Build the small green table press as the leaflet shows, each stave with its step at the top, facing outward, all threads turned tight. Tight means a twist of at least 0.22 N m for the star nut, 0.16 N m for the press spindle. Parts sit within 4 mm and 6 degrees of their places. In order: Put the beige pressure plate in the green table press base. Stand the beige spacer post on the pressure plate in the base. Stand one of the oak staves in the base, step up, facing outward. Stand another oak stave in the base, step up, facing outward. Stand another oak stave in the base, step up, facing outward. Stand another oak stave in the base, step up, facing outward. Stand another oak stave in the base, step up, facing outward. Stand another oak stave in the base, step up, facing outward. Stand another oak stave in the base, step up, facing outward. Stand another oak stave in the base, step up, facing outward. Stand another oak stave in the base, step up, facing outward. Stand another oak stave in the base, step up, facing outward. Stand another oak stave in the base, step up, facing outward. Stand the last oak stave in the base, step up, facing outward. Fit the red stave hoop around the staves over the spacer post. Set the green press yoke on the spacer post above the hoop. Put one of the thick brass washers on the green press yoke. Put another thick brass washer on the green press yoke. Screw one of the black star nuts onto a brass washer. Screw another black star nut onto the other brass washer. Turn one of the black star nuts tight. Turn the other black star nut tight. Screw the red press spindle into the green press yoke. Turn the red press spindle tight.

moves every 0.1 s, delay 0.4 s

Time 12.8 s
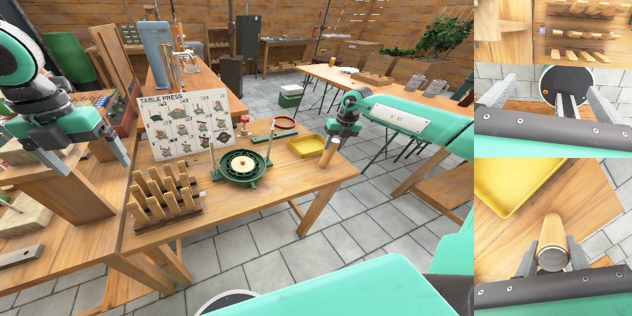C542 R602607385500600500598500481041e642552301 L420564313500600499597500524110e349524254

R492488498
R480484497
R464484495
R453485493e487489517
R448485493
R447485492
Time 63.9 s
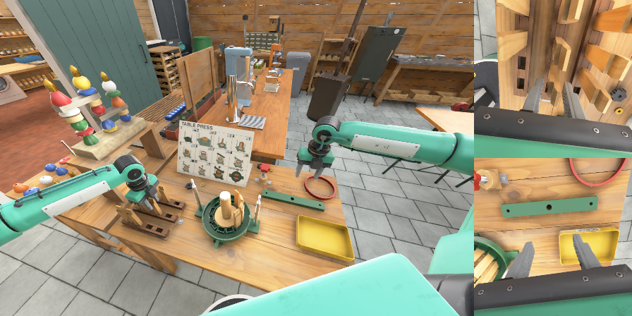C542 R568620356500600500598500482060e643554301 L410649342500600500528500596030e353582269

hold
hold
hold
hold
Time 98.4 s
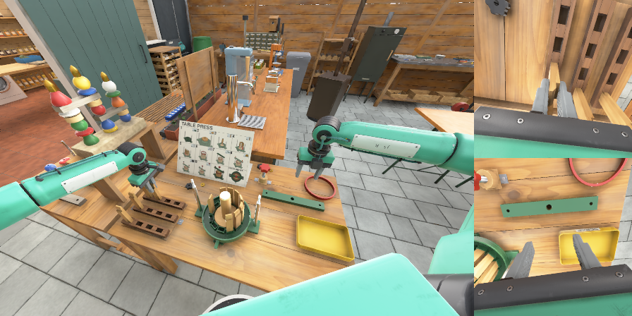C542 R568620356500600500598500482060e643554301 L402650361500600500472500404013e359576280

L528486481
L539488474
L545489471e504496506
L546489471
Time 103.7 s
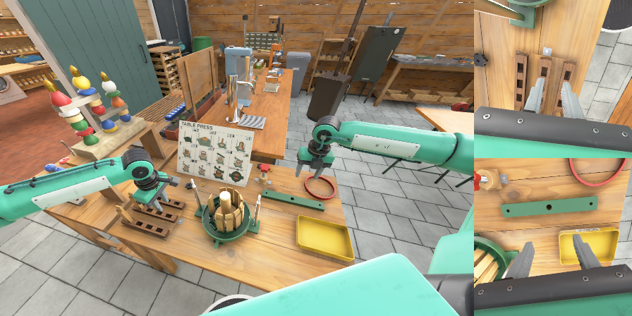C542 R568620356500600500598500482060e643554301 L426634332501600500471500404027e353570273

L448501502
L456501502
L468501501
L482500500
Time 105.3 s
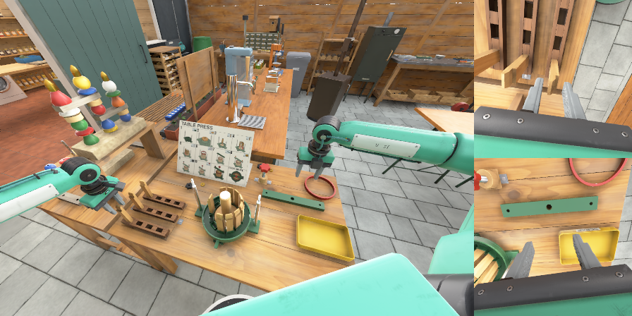C542 R568620356500600500598500482060e643554301 L381644333500600500472500404030e342570250

L500499499
L500499499501500500476
hold
hold
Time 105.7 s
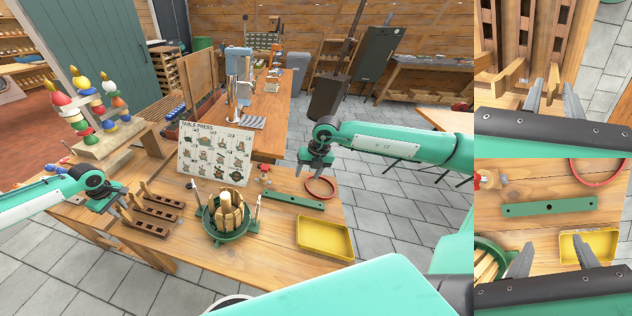C542 R568620356500600500598500482060e643554301 L381649333500600500472500404030e342572251

hold
L500497499
L500486499
L502475499500500500500e499489501
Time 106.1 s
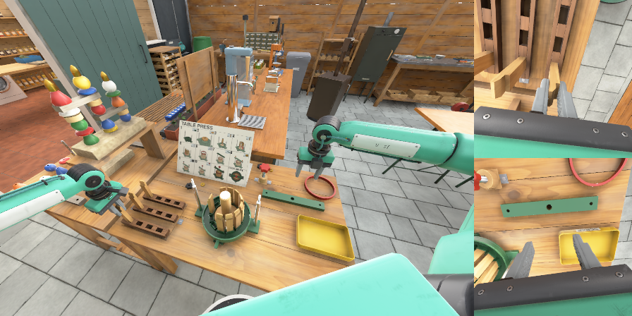C542 R568620356500600500598500482060e643554301 L381649333500600500472500404013e342572250

L510476498500502500500
L520483497500504500500
L536489495500508500500
L548491493500511500500
L555494492500512500500
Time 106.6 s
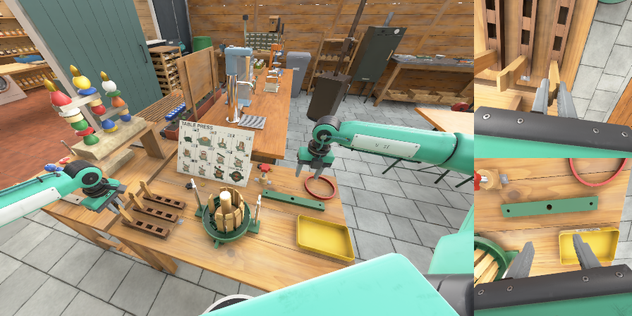C542 R569620356500600500598500482060e643554301 L381644333500600500472500404013e342570250

L556495493500512500500e513502530
L557496494500512500500e516501534
L557496494500512500500
L556497495499512500500
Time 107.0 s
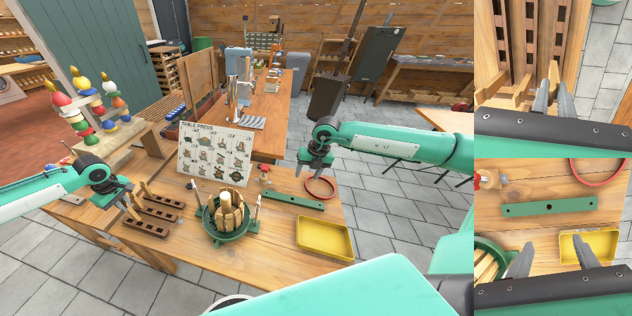C542 R568620356500600500598500482060e643554301 L395639331500600501462500408013e344570254

L556498495499512500500
L557498496500512499500
L557498496500512499500e531505538
L556498495500509500500e534504538
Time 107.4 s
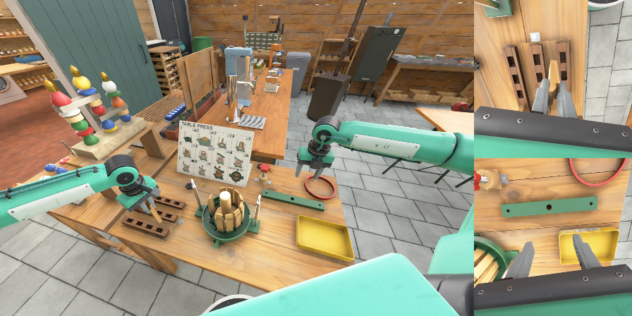C542 R568620356500600500598500482060e643554301 L420637329500600501446500416013e350571268

L555499496500506500500e538505537
L554500497e539505534
L550500497
L538499497501501499500
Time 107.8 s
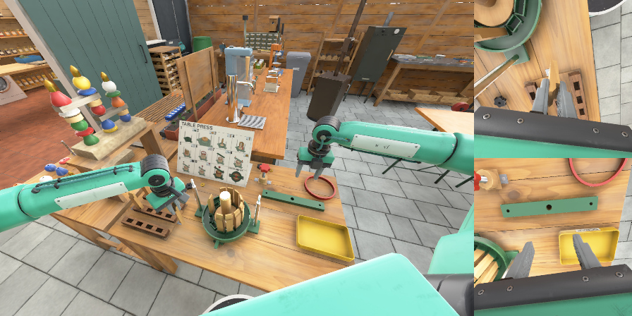C542 R568620356500600500598500482060e643554301 L444637327500600500432500427013e362573284

L524499498
L511499498
L503500498500500500500
hold
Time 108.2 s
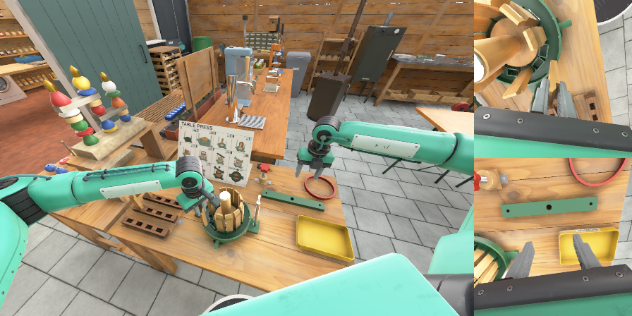C542 R568620356500600500598500482060e642554301 L467637326499600500428499431013e379575299

L499499499
hold
hold
hold
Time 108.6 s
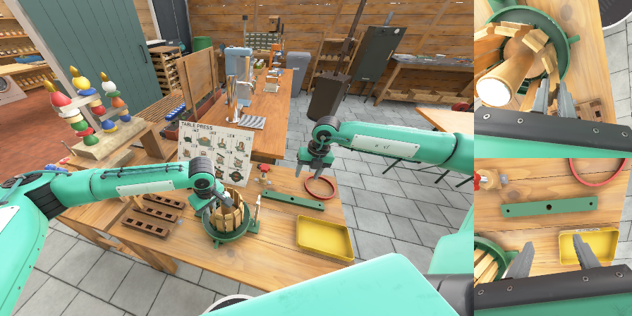C542 R568620356500600500598500482060e642554301 L474637326500600500427500432013e384576302

L498499499
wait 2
L500499499
hold
L500502499
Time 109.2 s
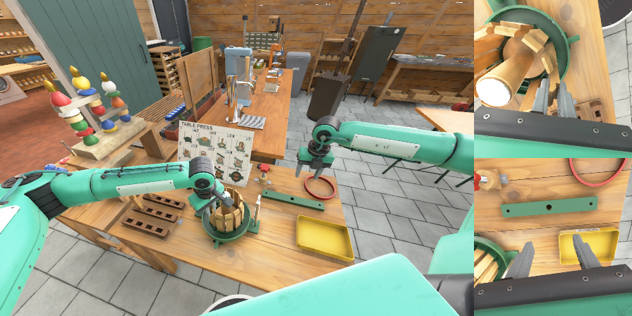C542 R568620356500600500598500482060e642554301 L474637326500600500427500432013e384576302

L500506500499499500500
L500510500
L499511499
L499511498
L499512499
L500510499
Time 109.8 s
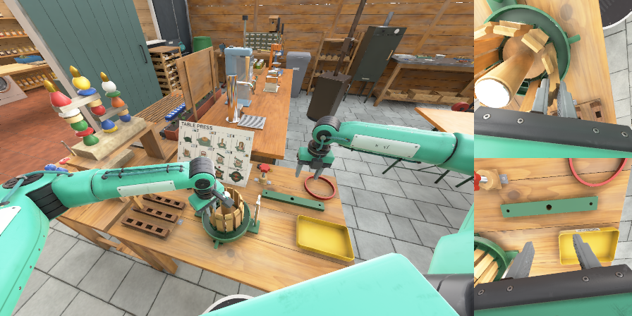C542 R568620356500600500598500482060e642554301 L474638326500600500427500431013e384577302

L500505499
hold
hold
L499501499500500499514
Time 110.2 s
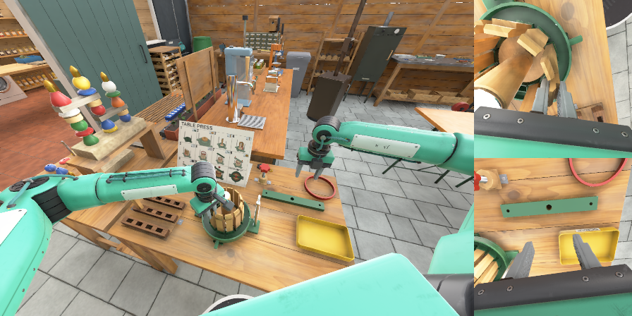C542 R568620356500600500598500482060e642554301 L474643326500600499428499431013e385580302

hold
hold
hold
hold
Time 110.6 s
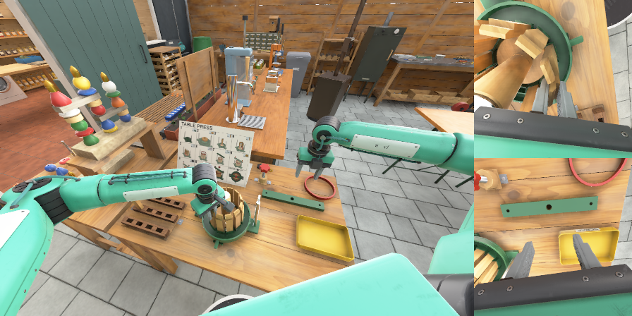C542 R568620356500600500598500482060e642554301 L474644326500600499428499431013e385580302

hold
L499486499
L499473499
L496471500500495500500
L491477501500489500500
L482484505500478500500
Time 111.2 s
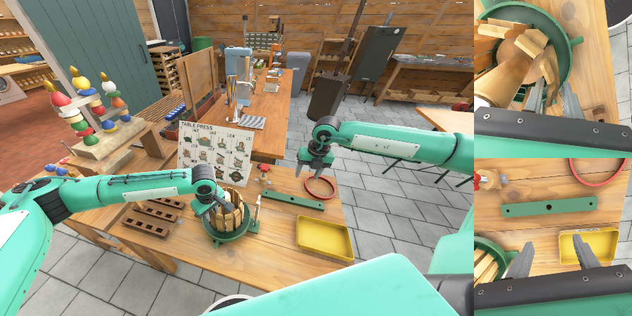C542 R568620356500600500598500482060e642554301 L474645326500600499428500431027e385581302

L475489508500469500500
L470492509500465500500e479496486
L469493509500464500500e480494486
L470494509500464500500e482497486
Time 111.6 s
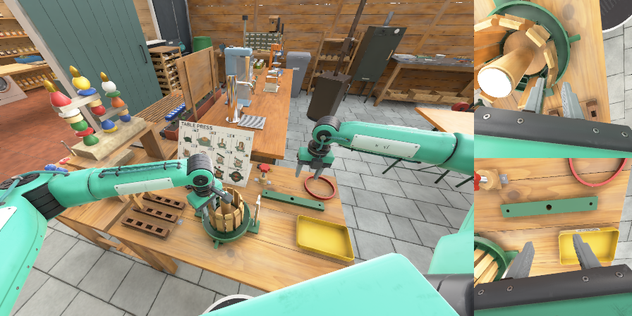C542 R568620356500600500598500482060e642554301 L472634327500600499433500426027e382576302

L470495509500464500500
L470496508500465500500
L469495508500465500500
L469496508500464500500
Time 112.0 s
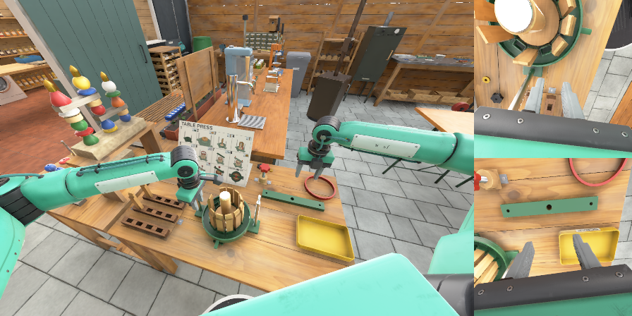C542 R568620356500600500598500482060e642554301 L461630331501600499477500403027e374574296

L469497508500464500500
L469498508500464500500
L469499508500464500500e487497486
L468499507500464500500
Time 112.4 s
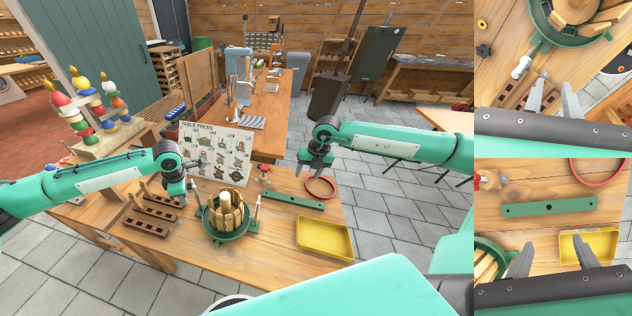C542 R568620356500600500598500482060e642554301 L448629335501600500530500404027e367574289

L468499507500464500500
L469502506500465500500
L469503505500465500503
L469505504500464500500
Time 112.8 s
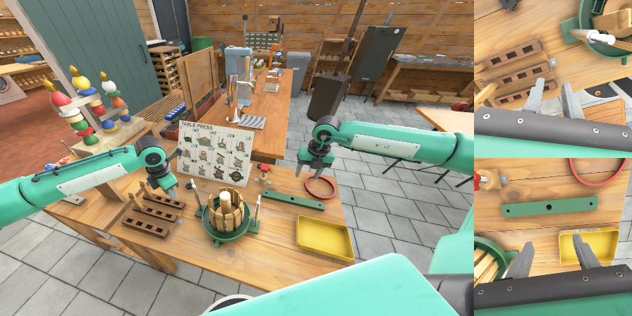C542 R568620356500600500598500482060e643554301 L435628339500600500575500434027e360573283

L468506503500464500500
L468507503500464500500e492501487
L469506504500464500500
L469506505500464500500
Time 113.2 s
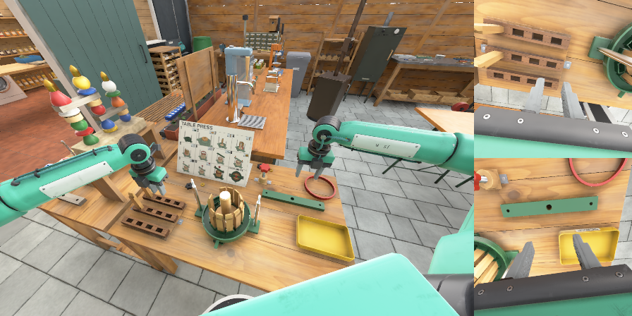C542 R568620356500600500598500482060e643554301 L421629342500600500598500481028e356574276

L470506505500464500500
L469506505500464500500
L470506506501465500500
L471507506501466500500e497501494
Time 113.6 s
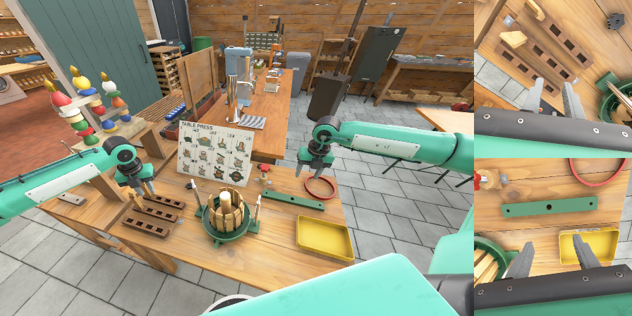C542 R568620356500600500598500482060e643554301 L408632344500600500594500535030e352575270

L474507505500469500500e498500496
L480505504500476500500
L487504502500484500500
L494501500500492500500
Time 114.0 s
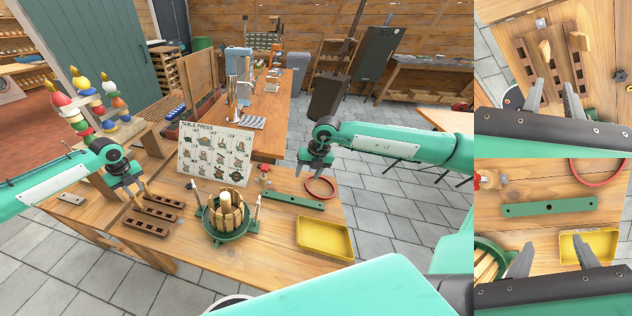C542 R568620356500600500598500482060e643554301 L395635347500600500563500578030e350577265

hold
L500499499
hold
hold
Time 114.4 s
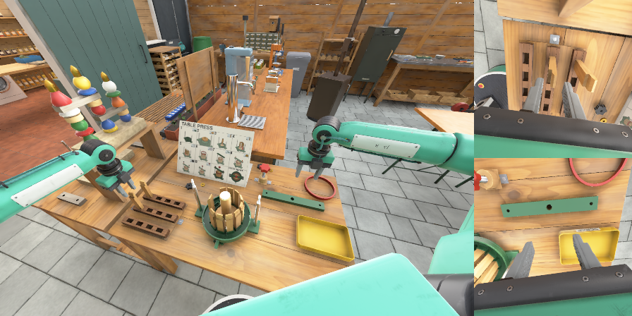C542 R568620356500600500598500482060e643554301 L386638349500600499531501595030e349577264

hold
L501499499
hold
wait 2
L502512497
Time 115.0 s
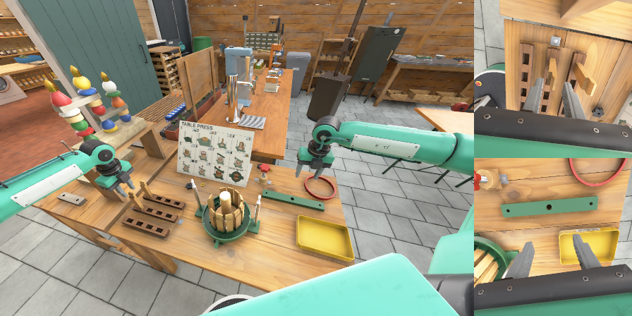C542 R568620356500600500598500482060e643554301 L386638349500600499529501596030e349577264

L503523496
L501526496
L500521498
L500513498
L500505499
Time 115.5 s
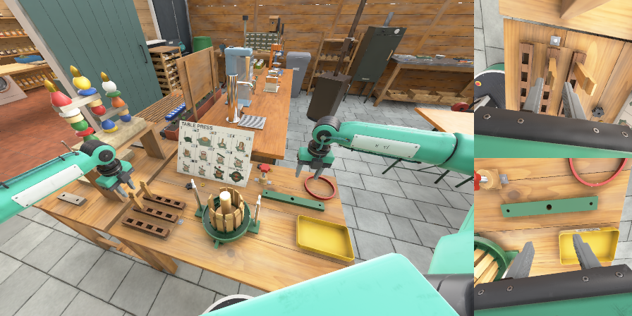C542 R568620356500600500598500482060e643554301 L386640349500600499529500596030e349578264

hold
L500500499
L500499499501499500476
hold
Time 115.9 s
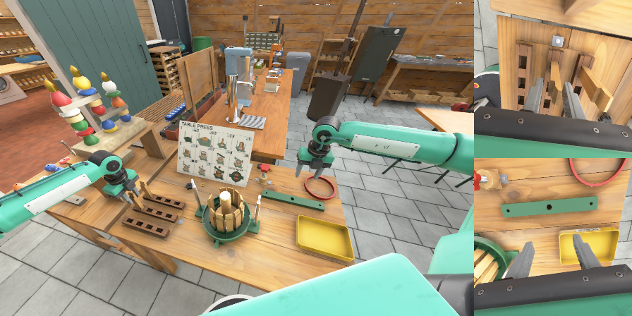C542 R568620356500600500598500482060e643554301 L387649348500600499529501596030e350582263

L500499499500500500500
hold
L500497499
L500487499
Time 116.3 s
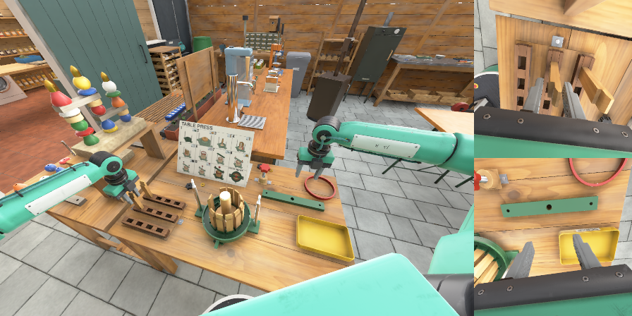C542 R568620356500600500598500482060e643554301 L387650348500600500528500596021e350582263

L501477499
L505476497500502500500e498489502
L512480494500505500500
L524484490500510500500
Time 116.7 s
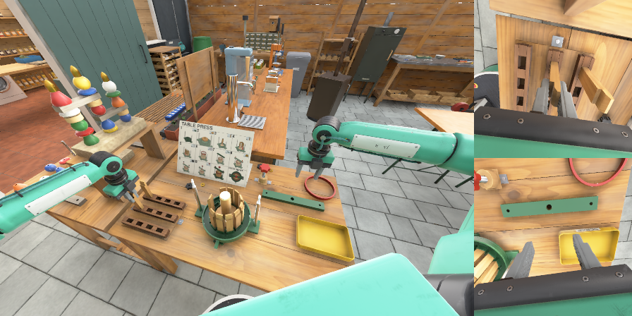C542 R568620356500600500598500482060e643554301 L387649348500600500528500596013e350582263

L535485486500515500500
L541487485500517500500
L544488486500518500500
L545490487500519500500
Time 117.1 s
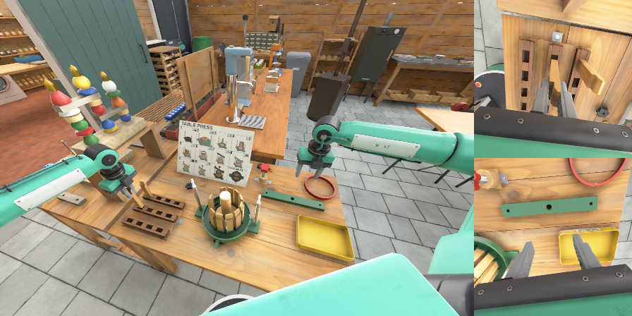C542 R568620356500600500598500482060e643554301 L389640347500600500532500595013e349578263

L545492489500519500500e512500520
L546493491499518500500e515499524
L546493493499518500500e518499527
L547494494500518500500
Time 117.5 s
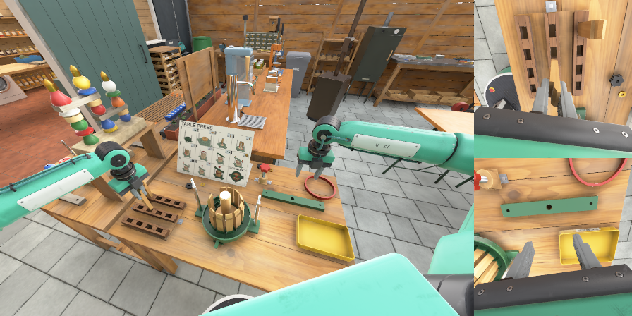C542 R568620356500600500598500482060e643554301 L406635342500600500553500585013e350578267

L547495495500518500500
L546497494500518499500
L546499492500518499500
L546503492500518500500
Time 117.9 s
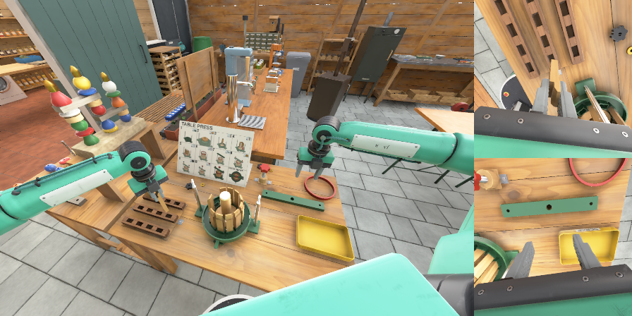C542 R568620356500600500598500482060e643554301 L425632338499600500574501567013e356578276

L545506493500518500500e529504526
L544510495500514499500e530505524
L541511496500509499500
L531510497500505500500
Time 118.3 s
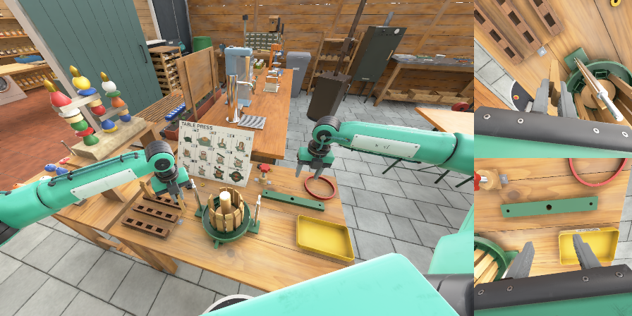C542 R568620356500600500598500482060e642554301 L446631336500600500590500544013e366579287

L520507498
L509503499
hold
hold
